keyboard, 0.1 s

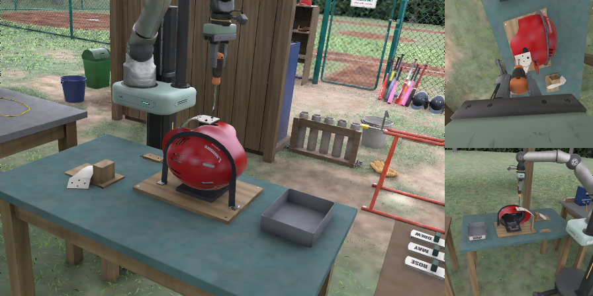R 4 231 1322, 0 100 0, -62 0 -78, 31. Base. Camera 656, 3 37 93, 100 -8 0

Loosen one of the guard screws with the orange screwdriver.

> a1 f5 w1 x10
